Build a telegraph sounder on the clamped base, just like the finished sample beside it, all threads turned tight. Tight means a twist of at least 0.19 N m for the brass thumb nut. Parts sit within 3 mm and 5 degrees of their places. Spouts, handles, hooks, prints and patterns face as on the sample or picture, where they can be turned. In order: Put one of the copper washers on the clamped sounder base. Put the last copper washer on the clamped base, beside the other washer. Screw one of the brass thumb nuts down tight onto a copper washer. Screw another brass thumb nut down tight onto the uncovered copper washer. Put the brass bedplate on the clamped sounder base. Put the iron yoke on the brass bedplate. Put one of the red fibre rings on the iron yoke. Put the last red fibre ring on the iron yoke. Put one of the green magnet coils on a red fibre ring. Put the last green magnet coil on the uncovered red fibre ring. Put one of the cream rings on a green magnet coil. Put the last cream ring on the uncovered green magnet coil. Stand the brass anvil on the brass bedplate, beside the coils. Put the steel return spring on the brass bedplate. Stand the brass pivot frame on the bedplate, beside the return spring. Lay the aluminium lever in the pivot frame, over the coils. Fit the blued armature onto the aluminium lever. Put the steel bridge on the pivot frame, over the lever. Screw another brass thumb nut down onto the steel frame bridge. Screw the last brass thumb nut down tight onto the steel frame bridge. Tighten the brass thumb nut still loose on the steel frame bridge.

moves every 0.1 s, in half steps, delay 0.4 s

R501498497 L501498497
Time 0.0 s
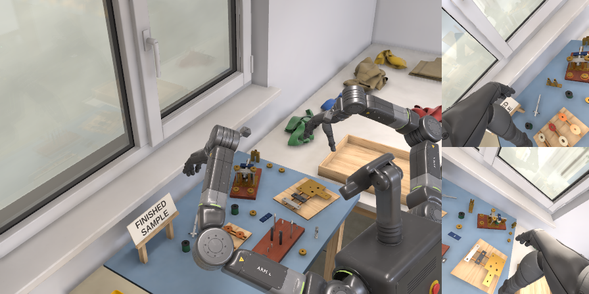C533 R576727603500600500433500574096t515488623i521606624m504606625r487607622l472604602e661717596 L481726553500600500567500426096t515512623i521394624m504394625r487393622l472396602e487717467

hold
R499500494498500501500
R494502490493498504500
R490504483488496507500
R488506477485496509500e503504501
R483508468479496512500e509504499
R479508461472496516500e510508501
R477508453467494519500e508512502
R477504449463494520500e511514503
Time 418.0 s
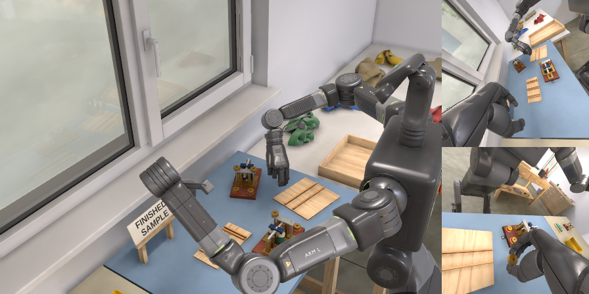C533 R544763594500600500519500402016t516529625i524561625m506561625r490543556l478541551e605698641 L471707489500600501475501403017t515476624i515431626m507457574r490460566l479460559e512708437

R505492450498462501500
R506494452498462501500
R506492452500460500500
R506494452500462500500
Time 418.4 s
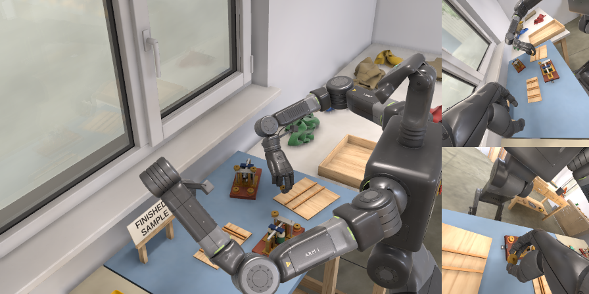C533 R545762582501600500549500413016t516529625i524561625m506561625r490543556l478541551e596697636 L471707489500600501475501403017t515476624i515431626m507457574r490460566l479460559e512707437

R507494449500462500500
R508494451500462500500e454494458
R506492452500460500500e455492455
R506492452500462500500e455492452
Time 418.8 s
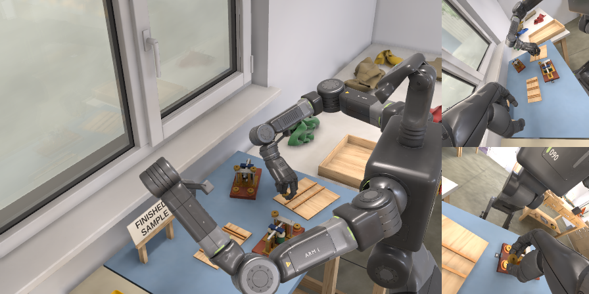C533 R546761573501600500569499428016t516529625i524561625m506561625r490543556l478541551e587698629 L471707488500600501475501403017t515476624i515431626m507457574r490460566l479460559e512708437

R506492452500462500500
R507494454500462500500
R507496454500462500500
R506504459500468500500
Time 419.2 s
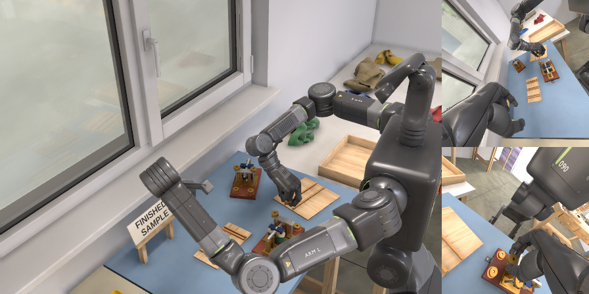C533 R547760563501600500587499451016t516529625i524561625m506561625r490543556l478541551e578697620 L471707488500600501475501403017t515476624i515431626m507457574r490460566l479460559e512707437

R505512469500476500500
R504520484498486501500
R504520495
R503512501t502524492m499488494
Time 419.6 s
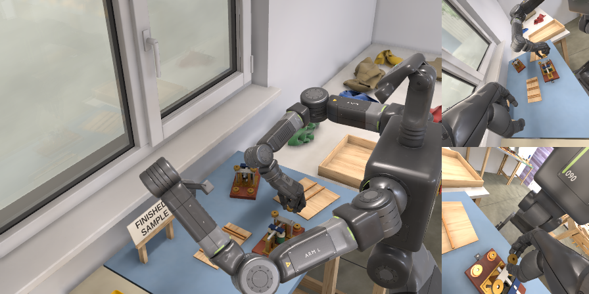C533 R548760552501600500598499478016t516529625i524561625m506561625r490543556l478541551e571697610 L471707488500600501475501403017t515476624i515431626m507457574r490460566l479460559e512707437

hold
hold
hold
hold
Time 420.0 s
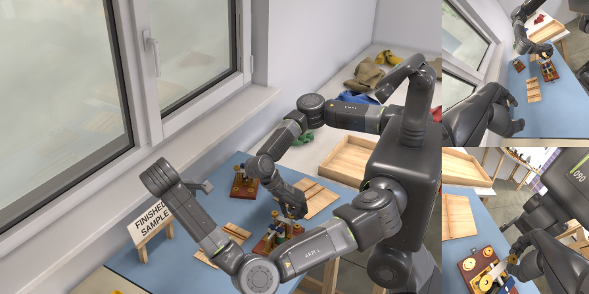C533 R548764549501600500599499484016t516529625i524561625m506561625r490543556l478541551e569700608 L471707488500600501475501403017t515476624i515431626m507457574r490460566l479460559e512707437

hold
hold
hold
hold
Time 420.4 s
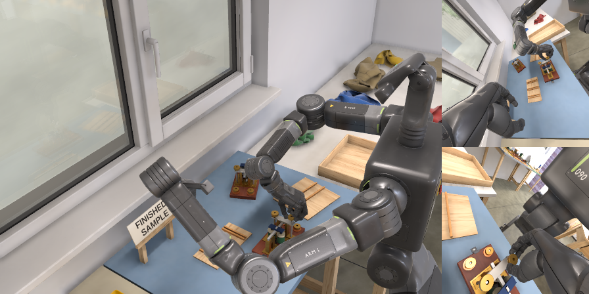C533 R548764549501600500599499484016t516529625i524560625m506560625r490543556l478541551e569700607 L471707488500600501475501403017t515476624i515431626m507457574r490460566l479460559e512707437

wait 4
R504500502
Rt501524492
hold
hold
R505500501501498502500
R508504502
R507508503
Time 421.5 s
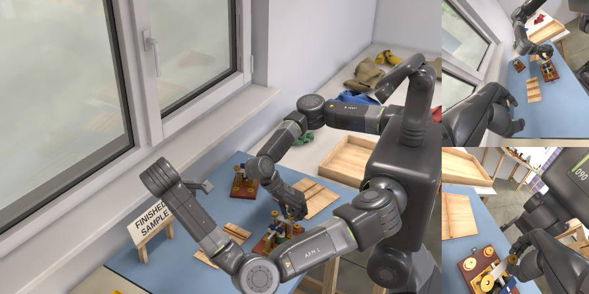C533 R548764550501600500599499484016t515529625i524560625m506560625r490543556l478541551e569700608 L471707489500600501475501403017t515476624i515431626m507457574r490460566l479460559e512707437

R504510502
R503510501e497500495
R503510501
hold
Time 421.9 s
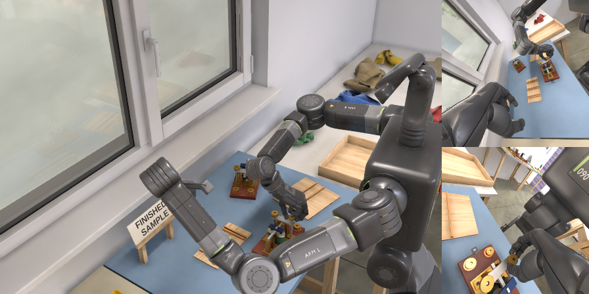C533 R549765550500600500599500485016t515529625i524560625m506561625r490543556l478541551e570700608 L471707488500600501475501403017t515476624i515431626m507457574r490460566l479460559e512707437

hold
R503502501t502518495i499493498m500491496
R501502502500504500500t501506499i500498500m500497499
R501502502500524500500t500499500i500501500m500501500
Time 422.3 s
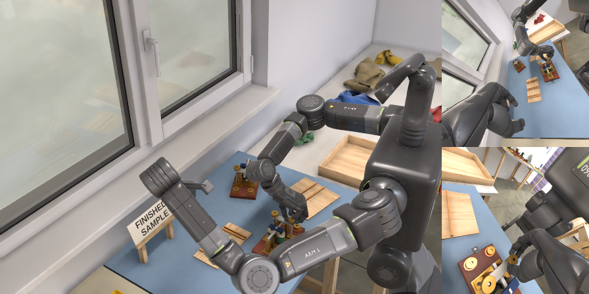C533 R548767550500600500599500485016t514529625i524560625m506560625r490543556l478541551e569700608 L471707488500600501475501403017t515476624i515431626m507457574r490460566l479460559e512707437

R501502502500550500500t500499500m500501500
R503502501500580500500e536506553
R503500501500602500500
R503498501500614500500e565498578
R503498501499616503500m500498499 L504496500
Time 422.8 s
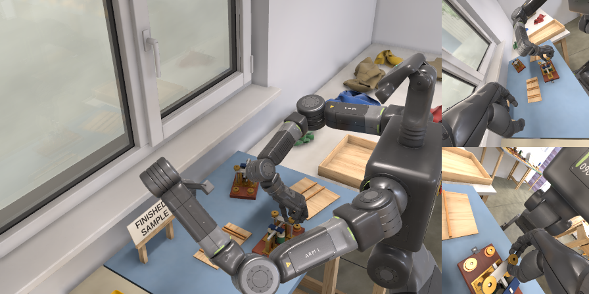C533 R548767550500600500597500474019t514528625i524561626m506563625r490543556l478541551e571702611 L471707488500600501475501403017t515476624i515431626m507457574r490460566l479460559e512707437

R501498502499614503500e567478565
R501498502498610501500m500497499
R500496500498590501500m499496499e539450535
R501496502499568503500
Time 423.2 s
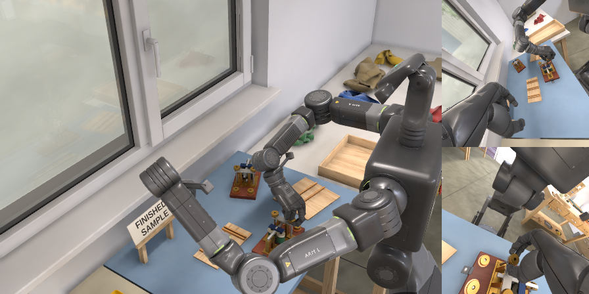C533 R549767550501600501555500416021t514527625i524562626m506564626r490543556l478541551e583701626 L471707489500600501475501403017t515476624i515431626m507457574r490460566l479460559e512707437

R499496503501558502500m499495499
R499498503501556502500i499499499m500495498e502446499
R502498503500552500500e501456497
R504498502500552500500 Le500500500
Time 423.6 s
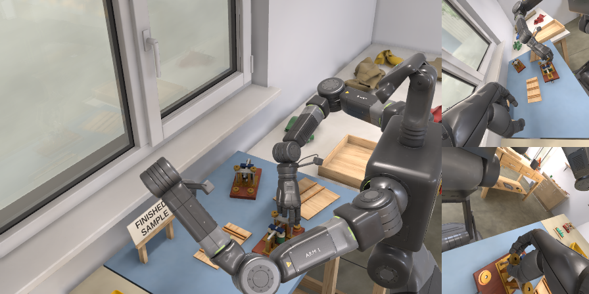C533 R549767550501600500487500401021t514527625i524562626m506564626r490543556l478541551e592693633 L471707488500600501475501403017t515476624i515431626m507457574r490460566l479460559e512708437

R504498502500552500500
R504496502501554502500
R505502504501560502500m500495498
R503500505501580502500i500498500
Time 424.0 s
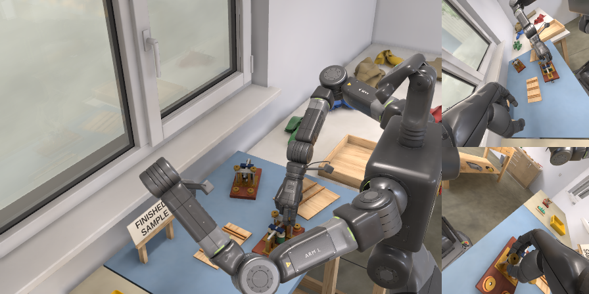C533 R548768549501600500446501416020t514527625i524562625m505563625r490543556l478541551e593686633 L471707488500600501475501403017t515476624i515431626m507457574r490460566l479460559e512708437

R502498503501602502500
R502498503503614501500i499497500e449578449
R502498503503616501500m501494498
R503498501503616501500i499496499e425564412
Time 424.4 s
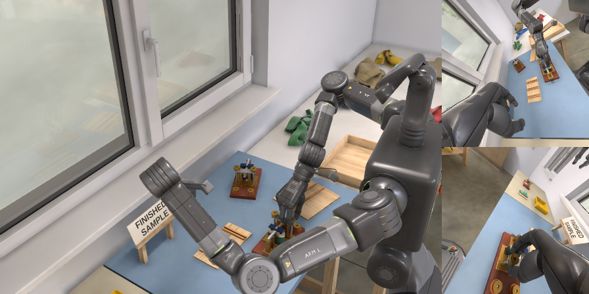C533 R548767549501600499420501440021t514527625i524563625m505563625r490543556l478541551e595699635 L471707488500600501475501403017t515476624i515431626m507457574r490460566l479460559e512708437

R504498500503616501500e418534402
R505498501503618501500t500501500e416492401
R505496501503612501500t500498499i500500499m499499498e423458406
R506496499504592500500t501495499i500507500m499505499r500500503l501498502e440446426
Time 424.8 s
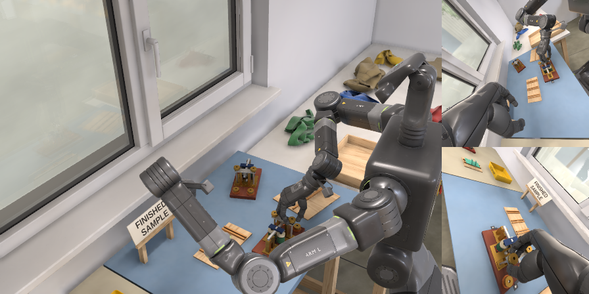C533 R548767550501600499401501516020t514527625i523562626m506561625r490543556l478541551e584714623 L471707488500600501475501403017t515476624i515431626m507457574r490460566l479460559e512707437

R504496500504564500500t501495499i500508499m500507499r500500504l501498505e459448447
R503498501503520501500t501498500i500507500m500507500r500496505l500499504e477450474
R504502502500484500500i500503500m500504501r500498505l500500503e491450496
R504502502499466498500i500501501m500502502r500500503
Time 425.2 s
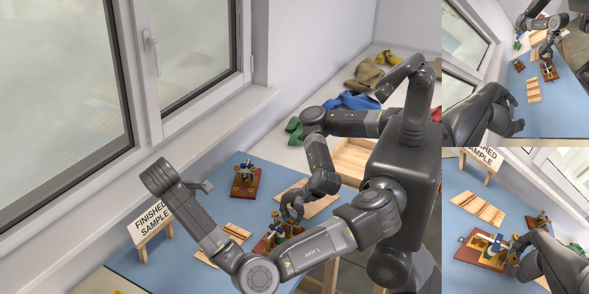C533 R548768550500600499449501586024t514525624i524564625m506563624r490543557l478541551e569708605 L471707488500600501475501403017t515476624i515431626m507457574r490460566l479460559e512707437

R503498501500458500500t500501500r500501503l500500502
R502500499500430500500r500500502
R500500500500402500500l500500502
R503500501499388498500i501500500r500499501
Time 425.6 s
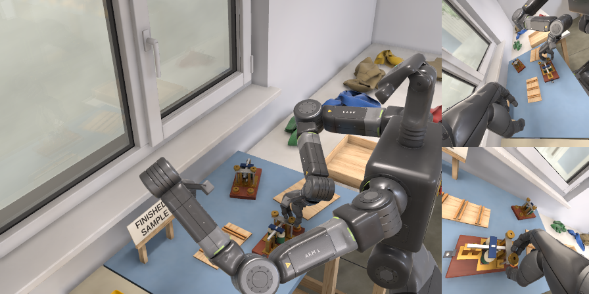C533 R548768550500600500451500587032t515523624i523570625m506570624r490540563l478540556e567699603 L471707488500600501475501403017t515476624i515431626m507457574r490460566l479460559e512708437

R503500501499384498500r500499501l501500502
R504500500500384500500
R504500500498386501500
R503500501498388501500e554438540
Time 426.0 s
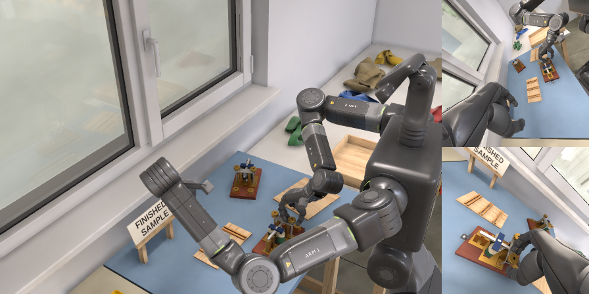C533 R548768550500600500413500549031t515523624i523570625m506570625r490541565l478539558e573690614 L471707488500600501475501403017t515476624i515431626m507457574r490460566l479460559e512708437

R503500501497392499500m501503501
R502500499499398498500
R501500497497404499500m501504502
R497496499497412502500m500501500
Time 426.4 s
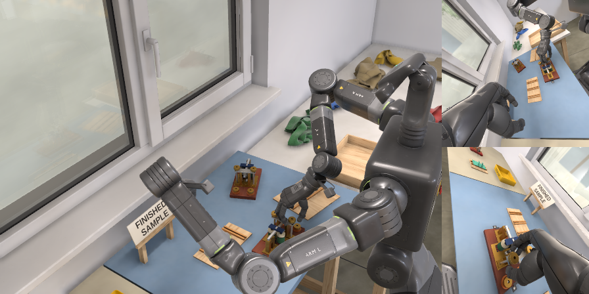C533 R549768550500600501405501469030t515523624i524570625m506568624r490540566l479539560e585679627 L471707489500600501475501403017t515476624i515431626m507457574r490460566l479460559e512708437

R500494500498424501500m499499500e466442420
R503496501500434500500e475480450
R507498503501434497500m500499500e478502471
R505498501499420498500e475522482
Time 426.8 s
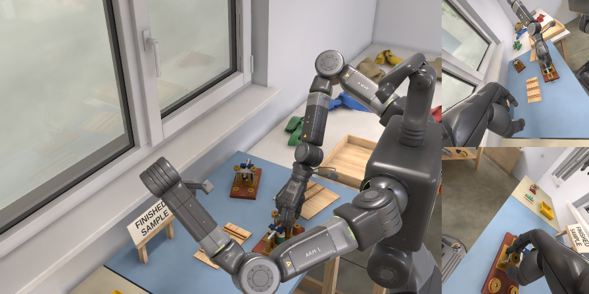C533 R548768550500600500456500410032t515523624i524570625m507571626r490540566l479539560e582659614 L471707488500600501475501403017t515476624i515431626m507457574r490460566l479460559e512708437

R504498500499400498500e470548492
R504500500500388500500e466566494
R504500502500388500500t500502500i500498500m500497500e467576496
R502500503500416500500t500505500i500495500m500494500e474566495
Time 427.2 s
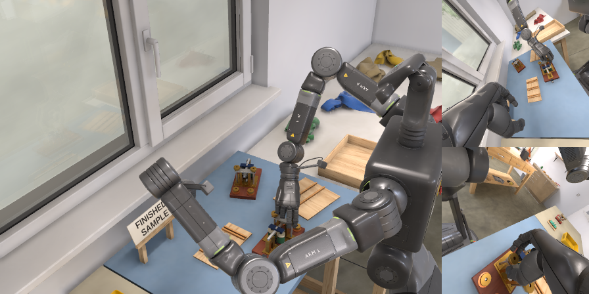C533 R548768550500600500507500400031t515523624i524570625m506570626r490540566l479539560e577658607 L471707489500600501475501403017t515476624i515431626m507457574r490460566l479460559e512707437

R501500502502450499500e484546496
R504500500500492500500t499503500i500495500m500496500e501536518
R506500499500528500500t499501500i500499500m500499499e519534544
R505502501500568500500t499505499i499498499m500496498l500500499e541538573
